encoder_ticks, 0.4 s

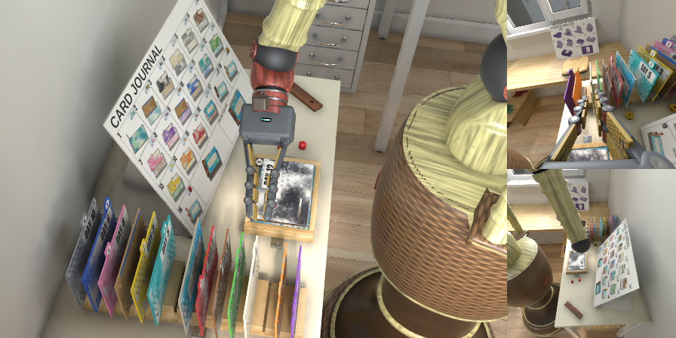R joints -11 13 42 110 73 64 25, 346 306 939, -31 81 -50, 95 28 -13, 13. Torso joints 224. Camera 99 953 1876, 24 -59 -77, -90 -43 5
1921,2195,2528,3295,2873,2773,2333,13,224

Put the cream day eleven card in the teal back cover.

1903,2193,2539,3292,2894,2762,2300,13,224
